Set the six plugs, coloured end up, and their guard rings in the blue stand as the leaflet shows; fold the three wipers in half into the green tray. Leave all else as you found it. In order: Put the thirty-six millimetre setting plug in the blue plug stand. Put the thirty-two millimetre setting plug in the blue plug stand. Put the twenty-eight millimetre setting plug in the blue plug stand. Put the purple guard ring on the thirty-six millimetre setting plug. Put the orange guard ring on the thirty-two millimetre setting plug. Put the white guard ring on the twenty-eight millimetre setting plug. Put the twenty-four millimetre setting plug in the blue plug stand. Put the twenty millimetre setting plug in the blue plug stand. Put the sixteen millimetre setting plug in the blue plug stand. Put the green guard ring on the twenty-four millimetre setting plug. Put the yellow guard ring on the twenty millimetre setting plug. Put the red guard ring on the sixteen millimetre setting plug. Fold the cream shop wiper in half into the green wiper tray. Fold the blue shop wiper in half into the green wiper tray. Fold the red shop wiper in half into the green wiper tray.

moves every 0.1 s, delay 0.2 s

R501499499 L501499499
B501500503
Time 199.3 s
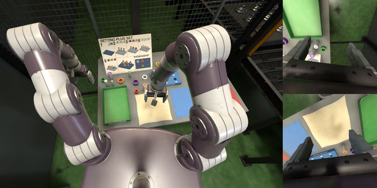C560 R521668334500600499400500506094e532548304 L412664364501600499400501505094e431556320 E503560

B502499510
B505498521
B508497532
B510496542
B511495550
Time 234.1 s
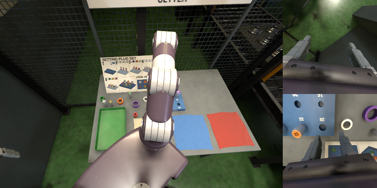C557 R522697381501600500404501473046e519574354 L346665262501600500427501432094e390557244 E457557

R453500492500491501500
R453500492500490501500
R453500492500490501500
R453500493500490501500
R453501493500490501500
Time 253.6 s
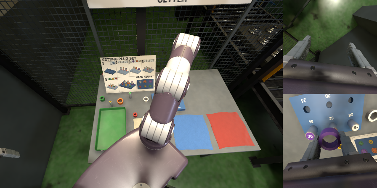C557 R560691383499600500400499494050e545576349 L346665262501600500427501432094e390557244 E457557

R521508504
R510506501
hold
hold
hold
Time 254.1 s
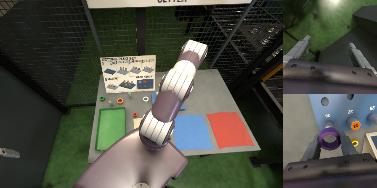C557 R573695386499600500400499494050e550582349 L345665262501600500427501432094e390557244 E457557

R500499499
hold
R500500499
R500502499
R500504499
R501504499
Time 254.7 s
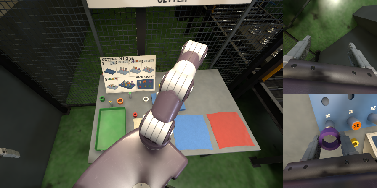C557 R573695386499600500400499494050e551582349 L345665262501600500427501432094e390557244 E457557

R501504499
R500505499
R500505499
R500504499
R500504498
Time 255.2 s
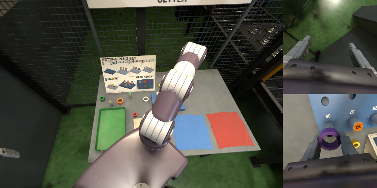C557 R573698386499600500400499494050e551585350 L345665262501600500427501432094e390557244 E457557

R500504498
R500504498
R500504499
R500505499
R500505499
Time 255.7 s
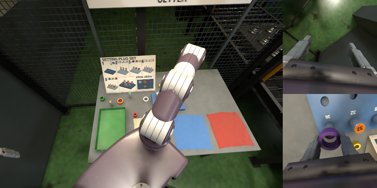C557 R573701386499600500400499494050e551587351 L345665262501600500427501432094e390557244 E457557

R500504498
R500504498
R501504499
R501504499
R500504499
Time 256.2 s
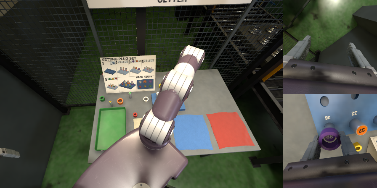C557 R573704386499600500400499494050e552590351 L345665262501600500427501432094e390557244 E457557

R500505499
R500505499
R500504499
R500504499
R500504499
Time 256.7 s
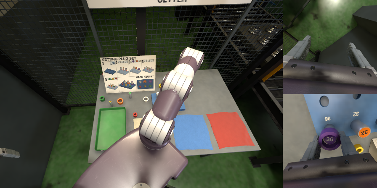C557 R573707386499600500400499494050e552593352 L345665262501600500427501432094e390557244 E457557

R500504499
R500504499
R500505499
R501505499
R500505499
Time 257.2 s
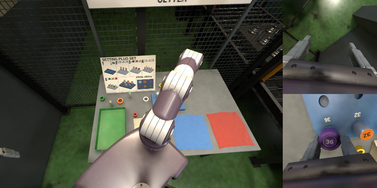C557 R573710386499600500400499494050e552595352 L345665262501600500427501432094e390557244 E457557

R500504499
R500504499
R501504499
R500504499
R500504499
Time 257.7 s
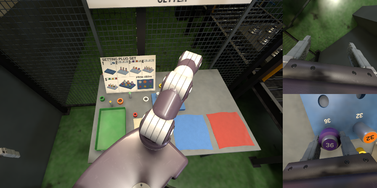C557 R573713386499600500400499494050e553598353 L345665262501600500427501432094e390557244 E457557

R500505499
R500505499
R500504499
R501504499
R501505499
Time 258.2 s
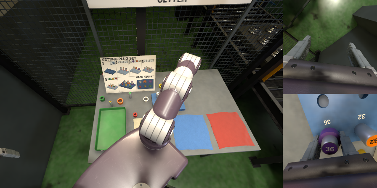C557 R573716386499600500400499494050e553601353 L345665262501600500427501432094e390557244 E457557

R500505499
R500504499
R500504499
R500503499
R500499499
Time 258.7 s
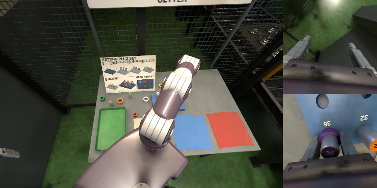C557 R573719386500600500400500494050e553603354 L345665262501600500427501432094e390557244 E457557

hold
hold
hold
hold
hold
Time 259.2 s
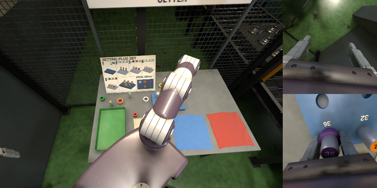C557 R573719386500600500400500494050e553603353 L345665262501600500427501432094e390557244 E457557

R500499499500500500515
R500499499500500500512
hold
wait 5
R500488499
R500476499
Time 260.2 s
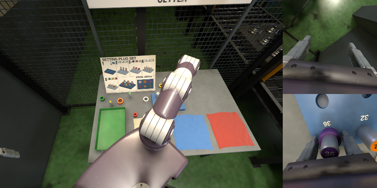C557 R573719386500600500400500494062e553603353 L345665262501600500427501432094e390557244 E457557

R500464498
R498457498
R492460498
R484469497
R471482496
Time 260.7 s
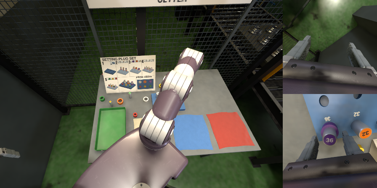C557 R572703386500600501400500494062e550587351 L345665262501600500427501432094e390557244 E457557

R460493495
R455499495
R453500494
R453500494
R453501494
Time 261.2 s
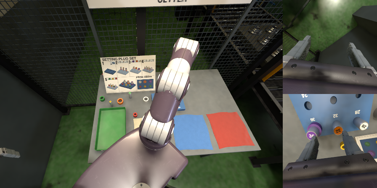C557 R554697385500600500400500494062e538579352 L346665262501600500427501432094e390557244 E457557

R453501494
R452501494
R452500495
R453501495
R453501495
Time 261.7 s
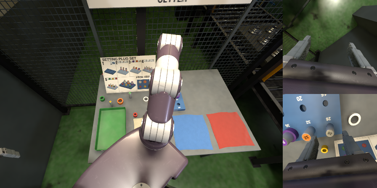C557 R528698382501600500400501494062e522576354 L346665262501600500427501432094e390557244 E457557

R453500495
R453500494
R453501494
R452501494
R452501495
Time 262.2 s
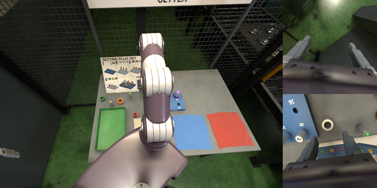C557 R504698380501600500400501494062e504576353 L346665262501600500427501432094e390557244 E457557

R453501495500501501500
R453501495
R454504495
R456508495
R460517495
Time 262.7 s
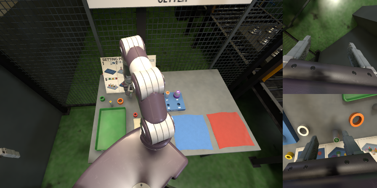C557 R478699378501600500400501495062e487579350 L346665262501600500427501432094e391557244 E457557

R465523496
R473522497
R481516498
R491508499
R498502499
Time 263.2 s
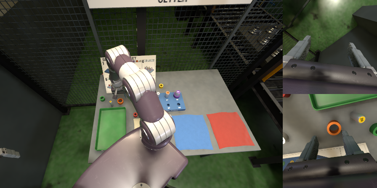C557 R460709376501600500400501495062e476590349 L346665261501600500427501432094e391557244 E457557

hold
hold
hold
hold
R501500500
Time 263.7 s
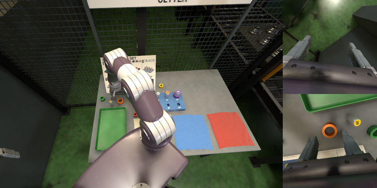C557 R459711376500600500400500495062e475591349 L346665261501600500427501432094e391557244 E457557

hold
hold
R501499500
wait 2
R501505500
R501511500
R502517500500499500500
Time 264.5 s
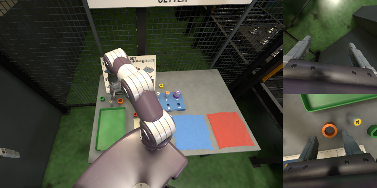C557 R459712376500600500400500495062e475592349 L346665262501600500427501432094e391557244 E457557

R502521500
R501522501
R501522500
R501517499
R500511499
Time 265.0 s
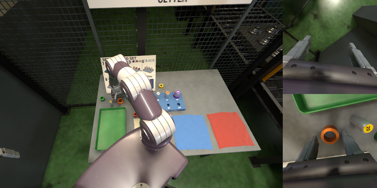C557 R459723377501600500400501494062e475602351 L346665261501600500427501432094e391557244 E457557

R500505500
hold
hold
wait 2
R501499500500500500460
R501499500500500500460
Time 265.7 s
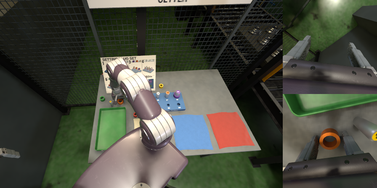C557 R459726377500600500400500494062e474605351 L346665261501600500427501432094e391557244 E457557

R501499499500500501460
R501499499500500501490
R501499500500500500490
R501499500500500500490
R500499499
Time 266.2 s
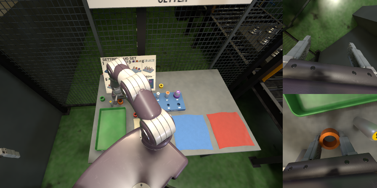C557 R459726377500600500400500494046e475605351 L346665261501600500427501432094e391557244 E457557

hold
hold
hold
hold
R501489500
R501477499
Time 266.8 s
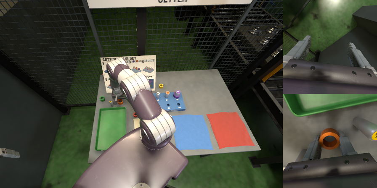C557 R459726377500600500400500494046e474605351 L346665261501600500427501432094e391557244 E457557

R501465499
R502458499
R503455499
R504456499
R510463500
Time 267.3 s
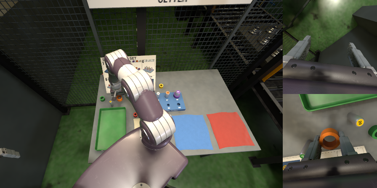C557 R459708377499600501400499494046e477588349 L346665261501600500427501432094e391557244 E457557

R518470501
R527480502
R535488503
R542494504500500499500
R546498504
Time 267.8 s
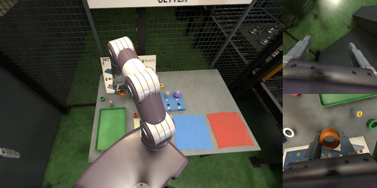C557 R470694378499600500400499494046e485575347 L346665262501600500427501432094e391557244 E457557

R547500504
R547499505
R548500504
R548500504
R547499503
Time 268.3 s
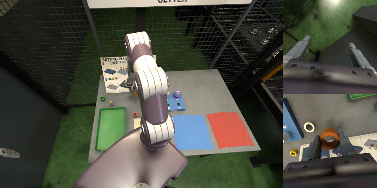C557 R494694380499600500400499494046e501573350 L346665262501600500427501432094e391557244 E457557

R547499503
R547500504
R547500504
R547499504
R547499504
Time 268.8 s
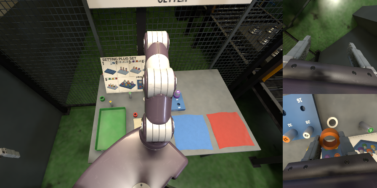C557 R519694382499600500400499494046e517573352 L346665262501600500427501432094e390557244 E457557

R547499504
R547500503
R548499504
R545500503
R532504502
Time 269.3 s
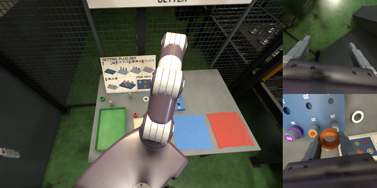C557 R543694384499600500400499494046e534575351 L346665262501600500427501432094e390557244 E457557

R518507501
R507505500
hold
R500499499501501499500
hold
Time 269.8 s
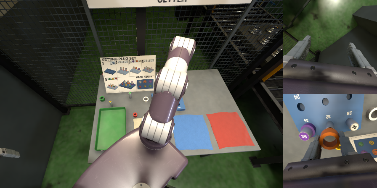C557 R552696385500600500400500494046e539579351 L345665262501600500427501432094e390557244 E457557

R501498499500500500500
hold
hold
hold
hold
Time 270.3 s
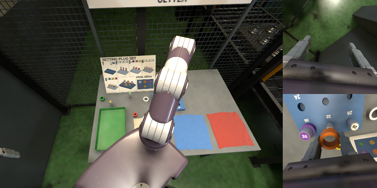C557 R553696385500600500400500495046e539579351 L346665262501600500427501432094e390557244 E457557

R499499498
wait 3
R500500499
R500502499
R500504499
R500504499
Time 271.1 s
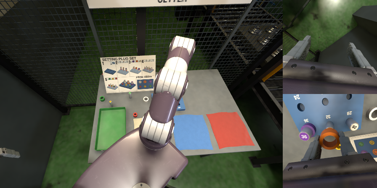C557 R552697385500600500400500495046e539579351 L346665262501600500427501432094e390557244 E457557

R500504499
R500505499
R500505499
R501504499
R501504498
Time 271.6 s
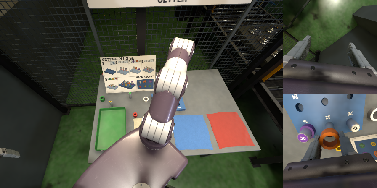C557 R552700385500600500400500495046e539581352 L346665262501600500427501432094e390557244 E457557

R500504498
R500504499
R500504499
R500505499
R500505499
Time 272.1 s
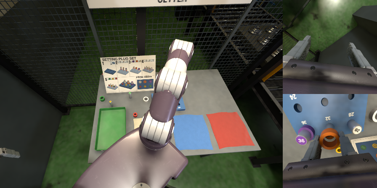C557 R552702385500600500400500495046e539584353 L346665262501600500427501432094e390557244 E457557

R500504499
R500504499
R500504499
R500504499
R500504499
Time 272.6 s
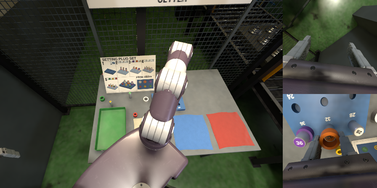C557 R552706385500600500400500495046e540586354 L346665262501600500427501432094e390557244 E457557

R500505499
R500505499
R500504499
R500504499
R500504499
